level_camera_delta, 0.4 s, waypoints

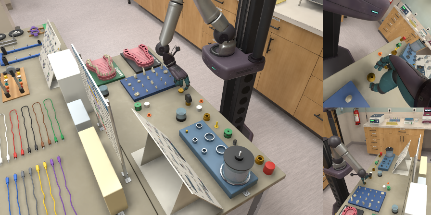R 71 876 1137, 0 100 0, 77 0 -64, 47, tips 15 15 125, 23 78 126, 7 78 125, -10 40 66, -21 39 60. Base. Camera 923, -3 67 74, 100 5 0

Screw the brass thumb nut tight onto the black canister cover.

R499527499500499501499t500500500i500500500m500500500r500500500l500500500 B500500500
